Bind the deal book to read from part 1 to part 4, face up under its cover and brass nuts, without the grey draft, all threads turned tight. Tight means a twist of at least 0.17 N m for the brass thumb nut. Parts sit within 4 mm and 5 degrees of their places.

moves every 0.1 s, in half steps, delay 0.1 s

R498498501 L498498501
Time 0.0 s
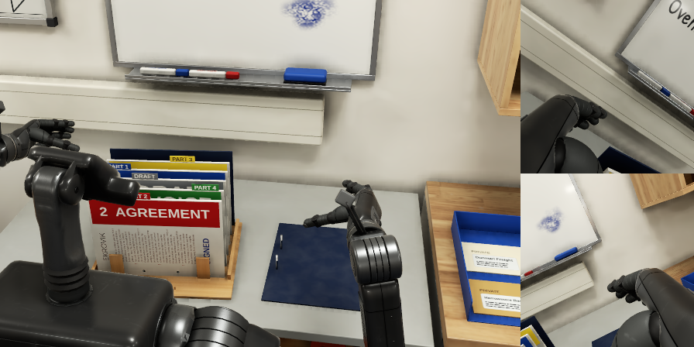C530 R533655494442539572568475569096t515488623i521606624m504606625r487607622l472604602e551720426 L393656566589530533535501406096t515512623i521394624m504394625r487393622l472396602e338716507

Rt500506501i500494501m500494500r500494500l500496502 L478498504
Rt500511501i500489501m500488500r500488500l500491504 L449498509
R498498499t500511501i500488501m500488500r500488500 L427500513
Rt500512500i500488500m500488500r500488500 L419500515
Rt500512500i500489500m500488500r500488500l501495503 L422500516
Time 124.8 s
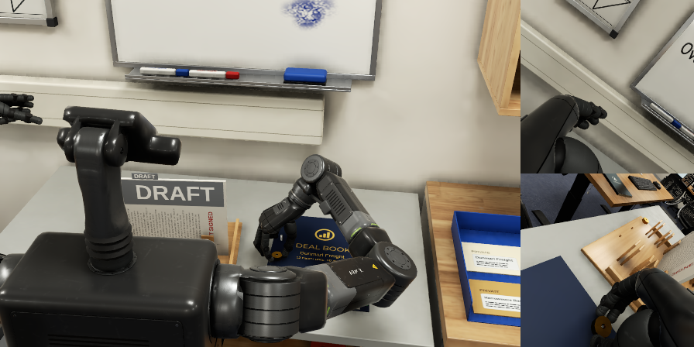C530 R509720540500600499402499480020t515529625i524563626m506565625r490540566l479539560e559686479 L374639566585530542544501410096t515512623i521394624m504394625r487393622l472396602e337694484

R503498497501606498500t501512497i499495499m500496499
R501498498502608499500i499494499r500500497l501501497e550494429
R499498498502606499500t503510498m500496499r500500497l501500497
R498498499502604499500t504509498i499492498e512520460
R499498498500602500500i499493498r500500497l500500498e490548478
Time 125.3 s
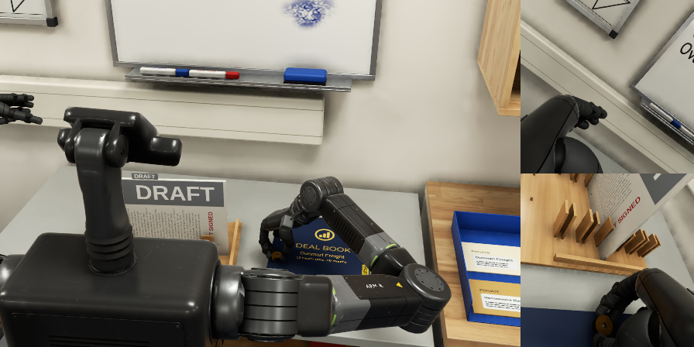C530 R510720539501600499426501567017t514531624i524563626m506563625r491540562l480539555e570686463 L374639565585530543544501410096t515512623i521394624m504394625r487393622l472396602e337694484

R500498500501604502500
R500498500500608500500t504510497r499500497l500501498
R499498498499608498500t503509497i499494498
R499498498501582498500t501504499i499497499m500499499r500500499e463520539
R500498500501542498500t499500500i499500500m500501500r501500502l500499501
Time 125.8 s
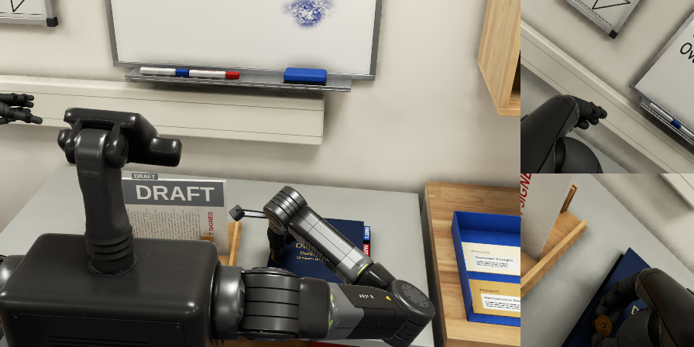C530 R509720540499600500511500599017t515530624i524563626m506563625r490540558l479540552e564696464 L374639565585530543544501410096t515512623i521394624m504394625r487393622l472396602e337694484

R502498499499482498500t500499500i500501500
R501498498498426499500t501499500i500502500m500502500r500500501
R503498497498398501500t501499500i501503500m500503500
R501498498499394502500t500497500i500504500m500504500e537460474
R502498499501396502500t500496500i500505500m500505500r500500502l500500503
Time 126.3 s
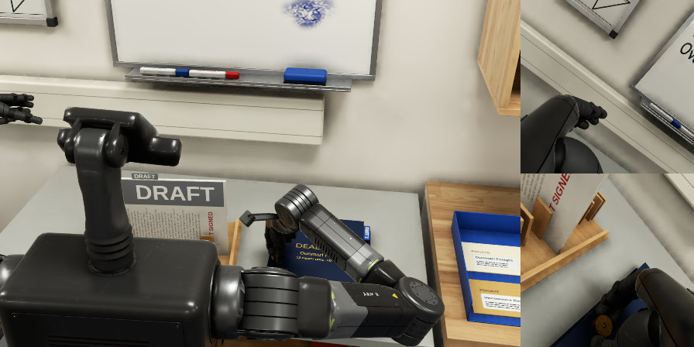C530 R510720539501600499467501594023t514528624i524566626m506566625r491540560l479539553e568693462 L374639565585530543544501410096t515512623i521394624m504394625r487393622l472396602e337694484

R502498499501398502500r499501504
R500498500501398502500l501499503
R500498500501392502500t501499500m500500501r500501503l500500502
R499498498499402502500r500500502l500500502
R499496498499442502500r500500502
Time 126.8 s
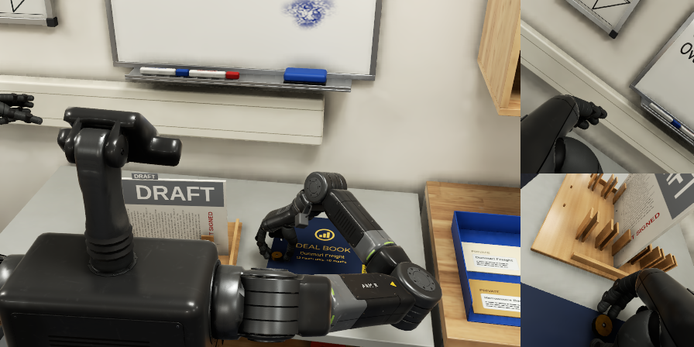C530 R510720540501600500404501529030t515524624i524570626m506570625r490541564l479539558e567688467 L374639565585530543544501410096t515512623i521394624m504394625r487393622l472396602e337694484

R499496498501480502500l500500502
hold
hold
R501500498499456498500t500504500i500495500m500495500
R499500498500416500500t500505500i500494500m500494500
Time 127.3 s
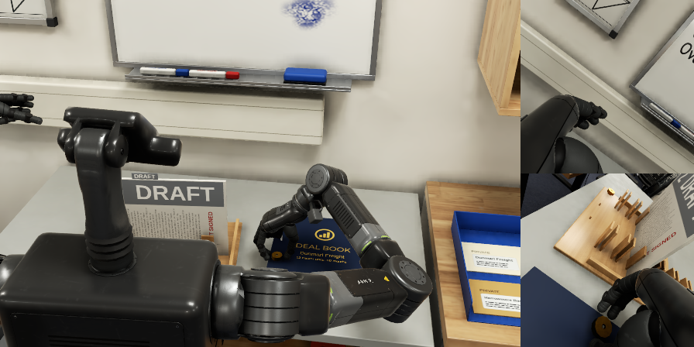C530 R510720539500600500400500509030t515524624i524570626m506569626r490541566l478539560e564688472 L374639565585530543544501410096t515512623i521394624m504394625r487393622l472396602e337694484

R496498501501436502500i500494500m500494500
R500498500500488500500t500504500i500496500m500496500
R501498498499546498500t500502499i499499499m500499499
R503498495499588498500t500506498i499497499m500498498r500500499l501501498
R503498495500606500500t501509498i499496499m500496498r500500497e555502426
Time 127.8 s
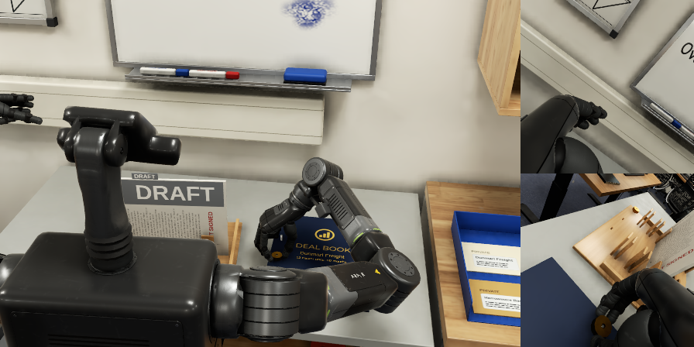C530 R509720540500600499400500497020t515528624i524563625m506563625r490541566l478539560e560688477 L374639566585530542544501410096t515512623i521394624m504394625r487393622l472396602e337694484

R501498498502608499500t501510498i499495499m500495498l501501497
R499498498502608499500t502508498r500500497e532504442
R499498498502608499500i499494498m499494498r500500497l500500498e505536457
R500498500502606501500r500500497l500500498e488546476
R500498500500606500500r500500497l500500498
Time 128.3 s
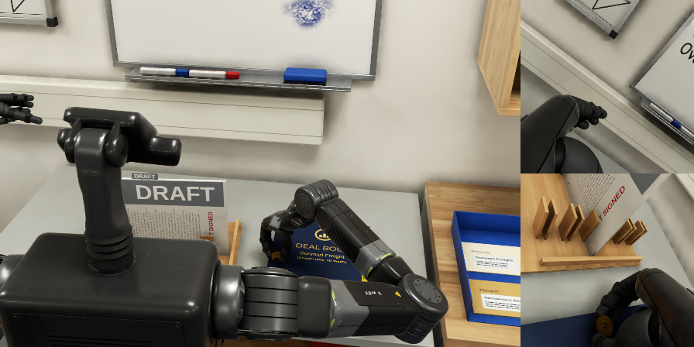C530 R509720539500600499441501580017t515530624i524563625m506563625r490541561l479540556e569691461 L374639565585530543544501410096t515512623i521394624m504394625r487393622l472396602e337694484

R502498499500608500500i499496499r500500497l500501498
R501498498502608499500t502507499m500496499
R501496498501578498500t500503499i500498499m500499499r500501500e465518538
R499496498499536498500t499500500i500500499m500501500r500500502l500499501
R502498499499476498500t500499500i500501500m500501500
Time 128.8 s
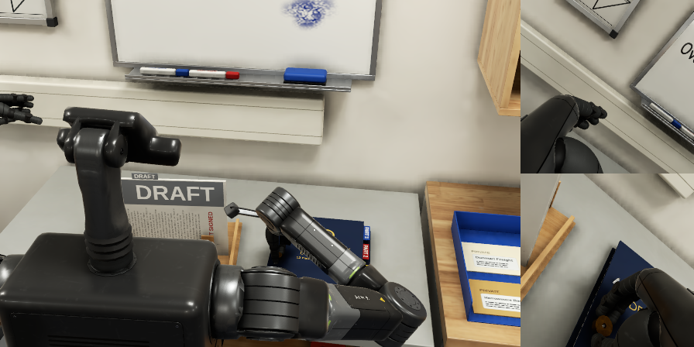C530 R509720540499600500519500598018t515530624i524563625m506563625r490541559l478541553e562699466 L374639565585530543544501410096t515512623i521394624m504394625r487393622l472396602e337694484

R501498498500422500500t500498500i500502500m500502500
R503498497500396500500t500498500i500503501m500502500
R501498498501392502500t500496500i500504500m500504500e538456478
R502498499501396502500t500498500m500504500l500500501
R502496499501396502500t500498500i500503500r500500502l500500502
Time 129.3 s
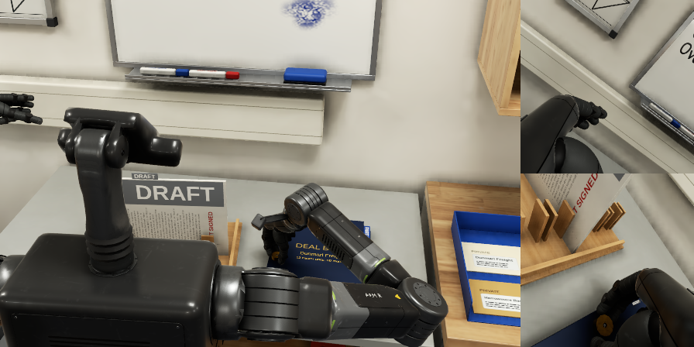C530 R510720539501600499449501586026t515526624i524567625m506567625r490541560l478540554e569692461 L374639565585530543544501410096t515512623i521394624m504394625r487393622l472396602e337694484

R500496500501394502500r500500503l501500504
R500498500501390502500m501501500r500501503
R498498499501388502500t500505500i500495500m501495500r500500504l501500503
R499498498501386502500t500504500i500495500m500495500
R499496498499406502500t500504500i500495500m500495500
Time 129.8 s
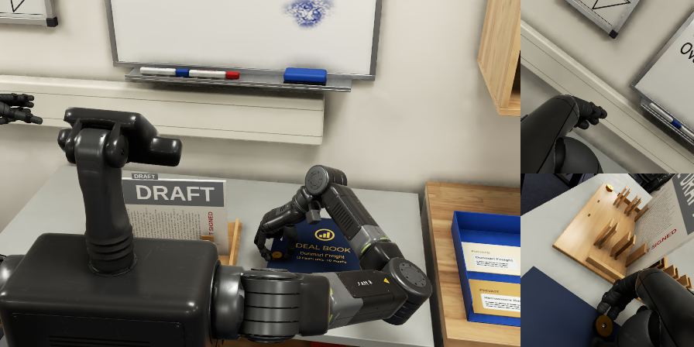C530 R510720540500600500400500504024t515527624i524567625m506567625r490541565l479539559e564689471 L374639565585530543544501410096t515512623i521394624m504394625r487393622l472396602e337694484

Rt500503500i500496500m500496500
R499498498499512498500i500499500m500499500
R501500498501566498500t501507498i499498499m500498499r500500498l500500498
R501500498501598498500t501509497i499497498m500497498r500500497
R501498498500608500500t501509497l500500497
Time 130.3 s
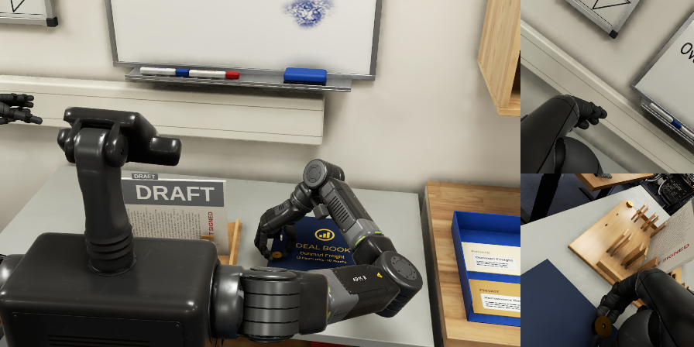C530 R510720540500600500400501504018t515530624i523563625m506563625r490541565l479539559e561689476 L374639565585530542544501410096t515512623i521394624m504394625r487393622l472396602e337694484

R501498498500608500500i500496499m500496498r500500497
R499498498502606499500t502509498m500495498r500500497l501500498
R499496498502602499500i499495499l501501498
R499496498502604499500r499500497l501501498e500516484
R499498498502606499500m499494498l500500498
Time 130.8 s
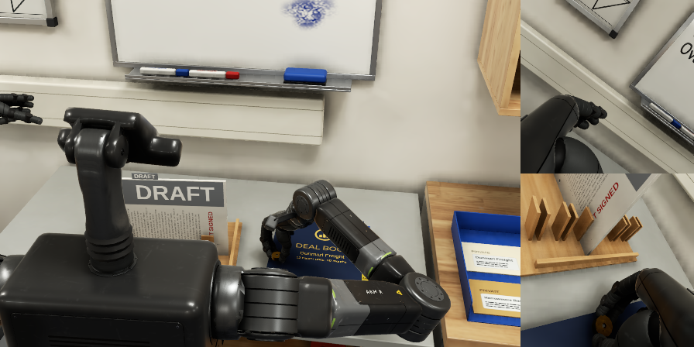C530 R510720540500600499446501584017t514531624i524562625m507564625r491540561l479540555e570689461 L374639565585530543544501410096t515512623i521394624m504394625r487393622l472396602e337694484

R499498498502608499500r500501497l500500498
R499496498502600499500t502506499i500497499m500496499
R502496499500566500500t500502500i500499500m501499500r500500501l500500501
R502496499499520498500t500499500i500501500m501501500
R501498498499458498500t500499500i500502500m500502500
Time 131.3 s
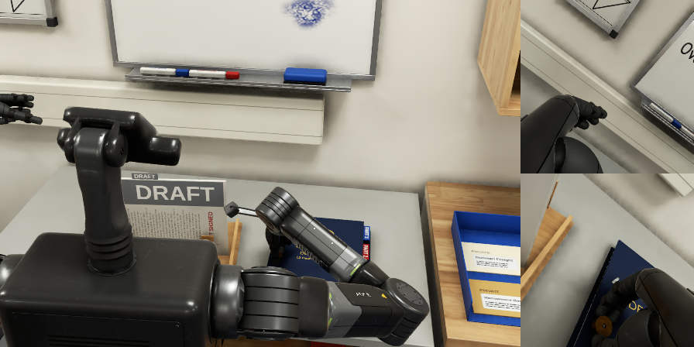C530 R509720540499600500520500598019t514529624i524563625m507564625r490541559l479540554e563697466 L374639566585530543544501410096t515512623i521394624m504394625r487393622l472396602e337694484

R501498498499412498500t500499500i500502500m500502500
R503498497500394500500t500498500i500503500m500503500
R502498499501398502500t500496500i500503500m500503500e530460482
R502496501501432504500t500497500
Ri500502500m500502500r500500502l501500502
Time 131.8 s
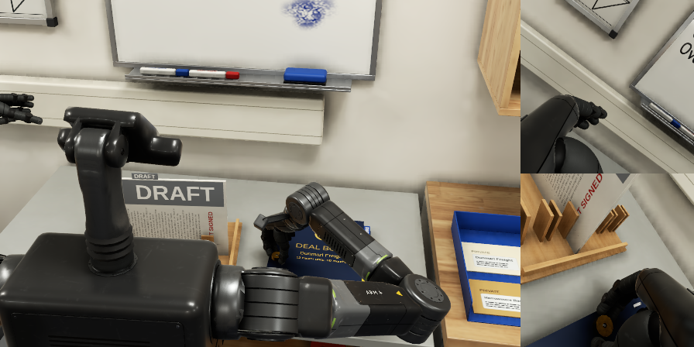C530 R509720540500600499447501585026t514526624i524567625m507568625r490541560l478540554e570690461 L374639565585530543544501410096t515512623i521394624m504394625r487393622l472396602e337694484

R499498498t501499500i500502500l500500502
Ri500502500r500500502
R499498498502494499500t501499500r500500502l500500502
R501500498500462500500r500500502e504486507
R501500498500426500500r500500502l500500502
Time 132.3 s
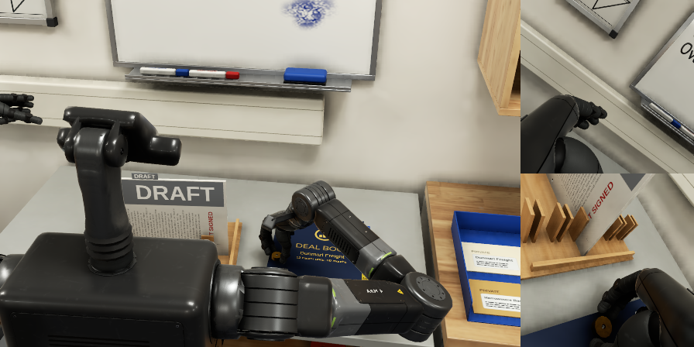C530 R509720540500600500439500579030t515525624i524569625m507569625r490540563l478540557e570689460 L374639565585530543544501410096t515512623i521394624m504394625r487393622l472396602e337694484

R502498499500404500500r500500502
R500498500500392500500i500501500r500500502l501499502
R500498500501386502500t500504500i500496500m500495500r500500502
R499498498501386502500
R499498498500418500500t500504500m500495500
